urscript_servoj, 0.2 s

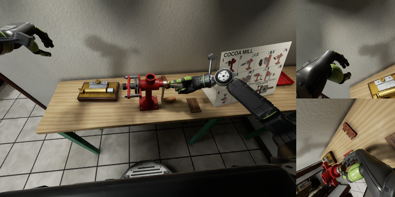R joints 29 54 -33 101 104 -56 90, 480 -153 164, -1 100 1, 49 1 -87, 18, tips 15 30 124, 24 64 125, 6 63 125, -10 40 63, -21 39 57. L joints 45 60 -15 120 46 -77 34, 531 331 343, 47 0 -89, -89 -1 -47, 20, tips 15 -29 124, 24 -64 125, 6 -64 125, -10 -40 66, -21 -39 60. Torso joints 426. Base. Head -5 54. Camera 94 -7 585, 58 -5 -81, -9 -100 0
servoj([0.5097, 0.9426, -0.5724, 1.7573, 1.8171, -0.9718, 1.5790]) # right
rq_move(206) # right
set_thumb([0.015, 0.030, 0.124]) # right
set_index([0.024, 0.064, 0.125]) # right
set_middle([0.006, 0.063, 0.125]) # right
set_ring([-0.010, 0.040, 0.063]) # right
set_little([-0.021, 0.039, 0.057]) # right
servoj([0.7927, 1.0477, -0.2672, 2.0870, 0.8026, -1.3367, 0.6010]) # left
rq_move(202) # left
set_thumb([0.015, -0.029, 0.124]) # left
set_index([0.024, -0.064, 0.125]) # left
set_middle([0.006, -0.064, 0.125]) # left
set_ring([-0.010, -0.040, 0.066]) # left
set_little([-0.021, -0.039, 0.060]) # left
set_torso([0.426])
set_base([0.000, 0.000, 0.0000])
set_head([-0.0887, 0.9421])

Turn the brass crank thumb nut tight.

servoj([0.5110, 0.9407, -0.5745, 1.7564, 1.8142, -0.9720, 1.5812]) # right
rq_move(246) # right
set_thumb([0.018, 0.053, 0.116]) # right
set_index([0.022, 0.051, 0.122]) # right
set_middle([0.006, 0.051, 0.120]) # right
set_ring([-0.010, 0.040, 0.061]) # right
set_little([-0.020, 0.040, 0.055]) # right
servoj([0.7930, 1.0471, -0.2679, 2.0855, 0.8024, -1.3362, 0.6003]) # left
set_base([0.000, 0.000, 0.0001])
set_head([-0.0901, 0.9416])
